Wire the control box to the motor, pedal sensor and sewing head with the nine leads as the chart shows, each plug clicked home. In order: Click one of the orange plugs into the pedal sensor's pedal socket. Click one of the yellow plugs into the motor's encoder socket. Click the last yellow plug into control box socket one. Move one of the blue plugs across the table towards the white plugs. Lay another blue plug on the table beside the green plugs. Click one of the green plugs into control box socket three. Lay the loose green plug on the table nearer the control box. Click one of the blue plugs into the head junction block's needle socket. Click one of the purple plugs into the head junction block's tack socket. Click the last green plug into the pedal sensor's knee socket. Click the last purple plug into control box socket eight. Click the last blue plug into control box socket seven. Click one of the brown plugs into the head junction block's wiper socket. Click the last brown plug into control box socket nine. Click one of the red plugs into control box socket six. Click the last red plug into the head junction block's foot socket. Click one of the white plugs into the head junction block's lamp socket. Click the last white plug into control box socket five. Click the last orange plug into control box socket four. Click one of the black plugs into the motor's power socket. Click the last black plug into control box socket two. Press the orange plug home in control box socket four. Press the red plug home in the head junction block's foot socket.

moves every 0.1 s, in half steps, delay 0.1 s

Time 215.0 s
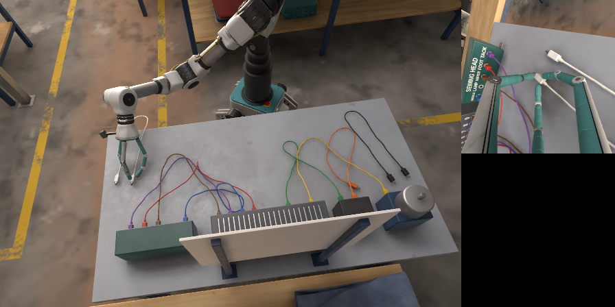C561 R394754367497571429503571571021t500484699i514508699m485509699e443743484

Rt500504501i497498501m503499501
Rt500504500i496499501m503499501
Rt500503499i496499499m503500499
Rt500510496i487494495m512495495
Rt500516493i479489490m521490491
R501496502t500518493i476488489m523488490
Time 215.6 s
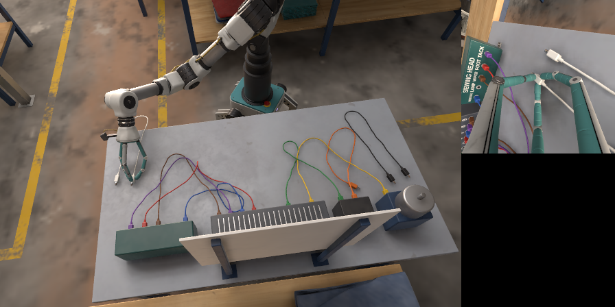C561 R394756366497571429503571571012t500489699i512505699m488506699e443743484

R501478502t500516494
R503454501t500514495i476489489m523489490e488480484
R508418498497498499500t500512496i475489489e481468476
R519394489496496500500t500511496e477460469
